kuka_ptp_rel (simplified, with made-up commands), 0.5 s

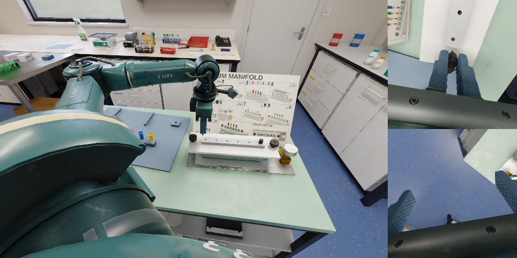R joints 151 26 -119 88 -38 97 -129, 397 -127 442, 0 0 -100, 0 100 0, 110. L joints 86 74 -84 111 -90 93 -12, 405 359 153, 0 0 -100, -75 -67 0, 12. Torso joints 477. Base. Head 47 40. Camera 87 62 515, 52 56 -64, 74 -68 0

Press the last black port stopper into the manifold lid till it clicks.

R: PTP_REL {A1 -0.08, A2 0.04, A3 -0.04, A4 -0.02, A5 -0.05, A6 -0.03, A7 -0.08}
L: PTP_REL {A1 -0.71, A2 -2.16, A3 -0.32, A4 -1.16, A5 -0.68, A6 -0.68, A7 1.09}
L: GRIP(0.5)
